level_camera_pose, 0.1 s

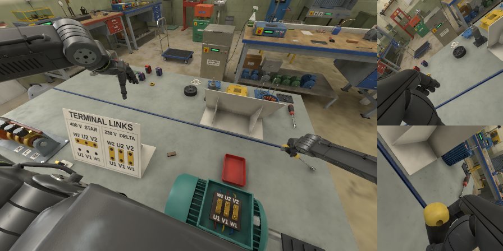R 534 595 321, 26 95 -15, 34 6 94, 23, tips 10 16 105, 18 50 106, 4 55 105, -11 48 103, -23 47 92. L -220 274 413, 0 100 0, -12 0 -99, 81, tips 13 10 103, 18 -89 104, 3 -90 105, -11 -90 102, -24 -88 86. Base. Camera 679, 0 77 64, 100 0 0
R634649330526595485534506594023t500500500i500500500m500500500r500500500l500500500 L445568353500600500488500401081t500500500i500500500m500500500r500500500l500500500 B500500500

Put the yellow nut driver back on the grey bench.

R631658331510599491533505594011t500513498i499496499m500496498r501497499 L445569353500600500488500401081
